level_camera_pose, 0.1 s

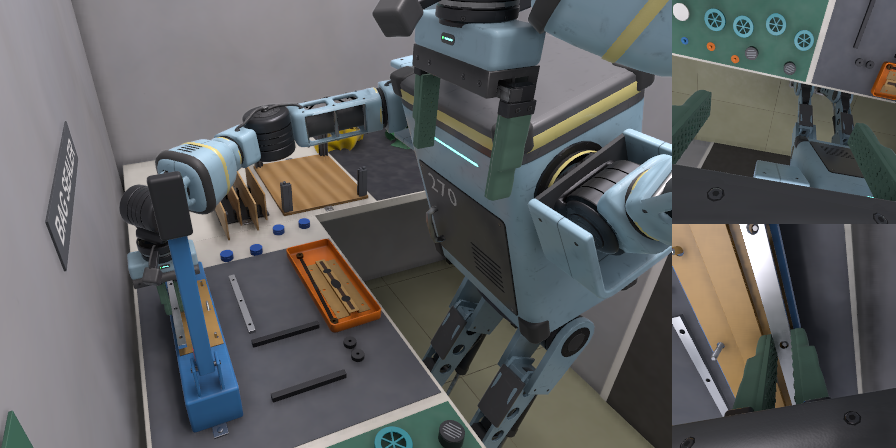R -308 599 689, 0 100 1, -93 0 -38, 13. L 111 185 416, 0 100 0, -37 0 93, 110. Base. Camera 1529, -1 53 85, 100 1 0
R423650422500600501407500462013 L528546354500600500463500593110 B500500500

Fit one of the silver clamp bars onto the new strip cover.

R423652422500600501407501462000
